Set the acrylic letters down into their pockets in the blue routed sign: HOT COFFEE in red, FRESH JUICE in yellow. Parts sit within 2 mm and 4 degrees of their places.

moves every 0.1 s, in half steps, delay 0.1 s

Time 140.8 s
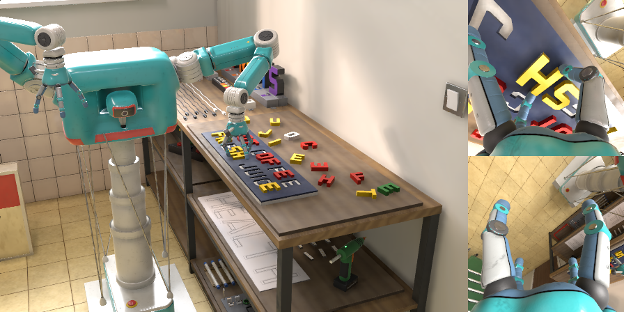C523 R371626650500600501594500535126t500427623i572500623m500572623r428500623e302566671 L506696723501600498407500463056t500535623i598500606m500466623r402500606e534607781

Lt500495500m500503500
Lt500499500m500502500
L501500502t500502499m500500499
Lt500503499m500499499
Lt500504500m500497500
L500494502t500505500m500495500
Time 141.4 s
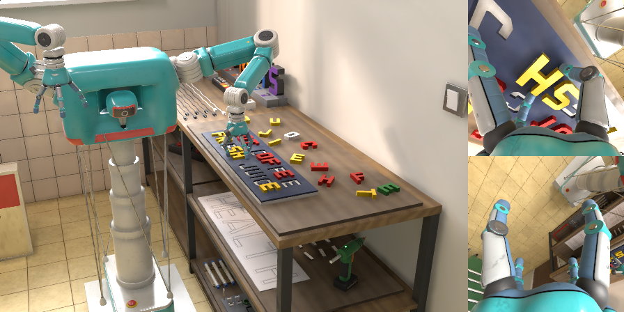C523 R371626650500600501594500535126t500427623i572500623m500572623r428500623e302567671 L506696723501600497407500463060t500537623i598500606m500464623r402500606e534607781

L500486502t500505500i499500501m500494501r501500501
L500476500t500503499m500496500
L500470500t500500499i498500502m500499500r502500502
L500474500t500499500
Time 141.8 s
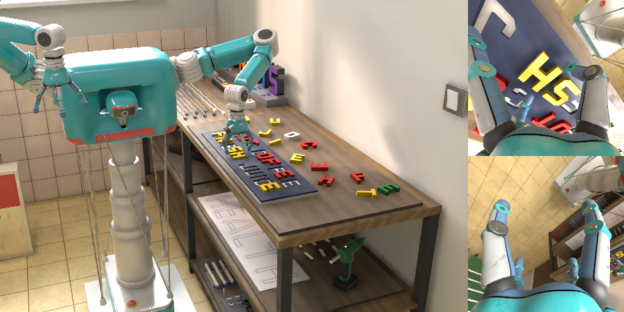C523 R371626650500600501594500535126t500427623i572500623m500572623r428500623e302567671 L506693723501600497407500463069t500542623i598500607m500459623r402500607e534606782

L500484502
L500492502
L500496500
hold
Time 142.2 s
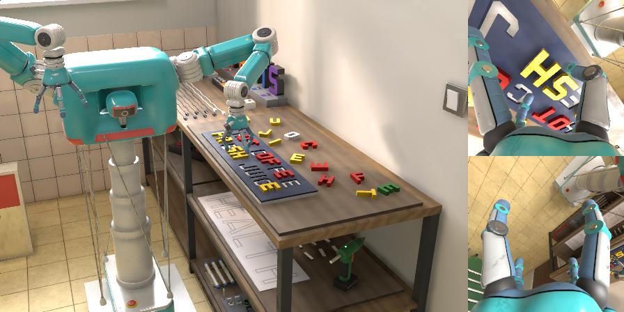C523 R371626650500600501594500535126t500427623i572500623m500572623r428500623e302566671 L506690724501600497407500463068t500541623i596500608m500459623r404500608e533605784

hold
L505498505500492500500t500496500m500504500
L511498513500482500500t500488500m500512500
L528498528500458500500t500488500m500512500
L542498544500436500500t500487500m500512500
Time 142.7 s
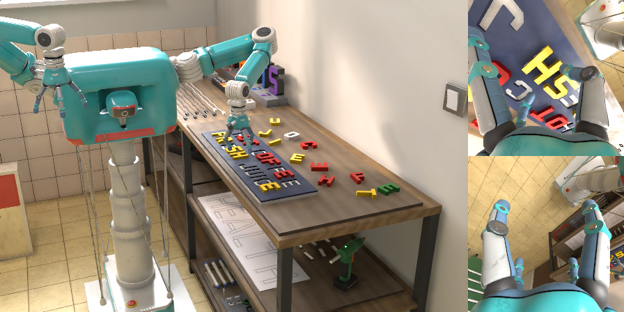C523 R371626650500600501594500535126t500427623i572500623m500572623r428500623e302566671 L508690725502600498411500454055t500533624i596500608m500465623r404500608e533604786

L554498555501420502500t500487500m500513500
L557498558501412502500t500489500m500513500
L559498561500408502500t500494500m500506500
L561498561500408502500t500498499m500504499e465490557
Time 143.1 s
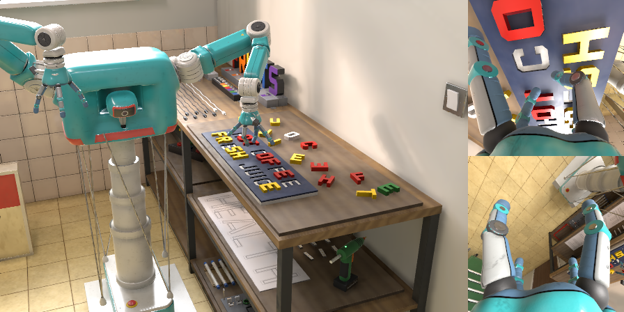C523 R371626650500600501594500535126t500427623i572500623m500572623r428500623e302567671 L520690737502600499454500411026t500519624i596500608m500479624r404500608e527601799

L561498561500410502500t500494498i499500501m500508497r501500501e466492551
L559498559501410502500t500499500i500500499m500503500r501500500e471492542
L559500559501414502500t500496499i499500501m500506498r501500501e475492533
L554502553500420502500t500502501i501500499m500499501r499500499e479494526
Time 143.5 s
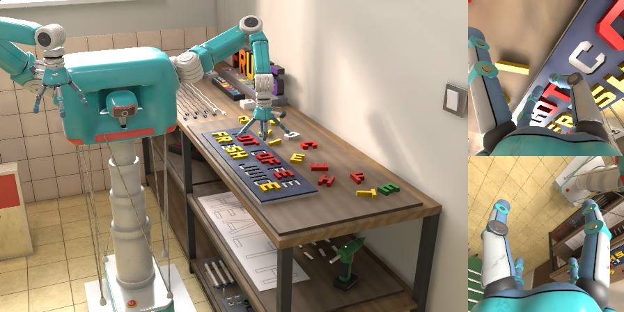C523 R371626650500600501594500535126t500427623i572500623m500572623r428500623e302567671 L533690751500600500522500402017t500515623i595500609m500485622r405500609e520599810

L544510544500434500500r499500499e485494517
L533516533500450500500e495500505
L520514520500470500500r499500499
L510510509500486500500r497500497
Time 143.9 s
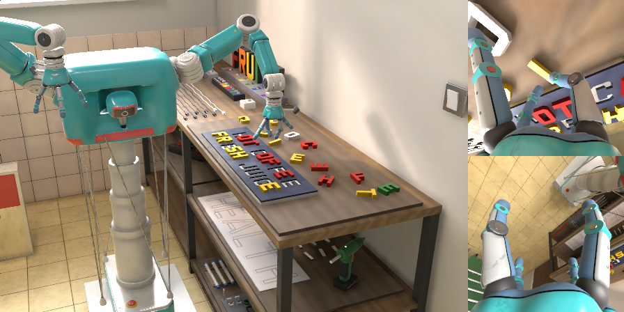C523 R371626650500600501594500535126t500427623i572500623m500572623r428500623e302567671 L542693759500600500563500422019t500517623i595500610m500484623r406500611e516598814

L503504505m500499500
L500500502500498500500
L500498500500500500500r498500498
L500498500
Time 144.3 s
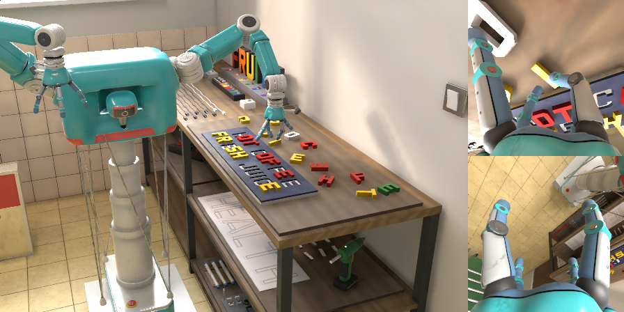C523 R371626650500600501594500535126t500427623i572500623m500572623r428500623e302567671 L542694760500600500566500425020t500517623i595500610m500483623r406500610e517598814

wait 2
L500502500
L500506500500502500500
L500514500
L500518500
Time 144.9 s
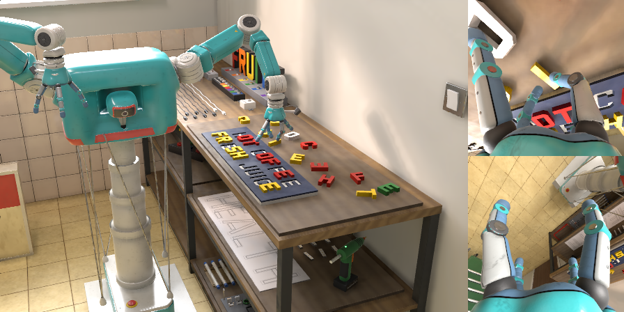C523 R371626650500600501594500535126t500427623i572500623m500572623r428500623e302567671 L542695760500600500565500424020t500517623i595500610m500483623r406500611e517598813

L500514500
L500510500
hold
hold
